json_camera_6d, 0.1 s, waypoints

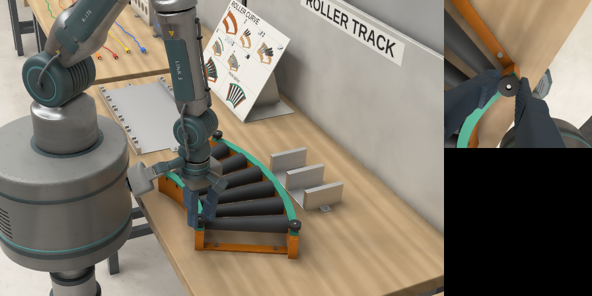R -63 167 1447, -3 85 52, -82 28 -50, 27. Base. Camera 1838, 3 -85 -52
{"arm": {"position": [-0.063, 0.167, 1.447], "rotation": [0.573, 0.444, -0.688, -0.819, 0.275, -0.504], "gripper": 0.027}, "base": [0.000, 0.000, 0.000]}

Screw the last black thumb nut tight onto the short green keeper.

{"arm": {"position": [-0.065, 0.164, 1.452], "rotation": [0.172, 0.523, -0.835, -0.985, 0.066, -0.162], "gripper": 0.001}, "base": [0.000, -0.001, 0.000]}
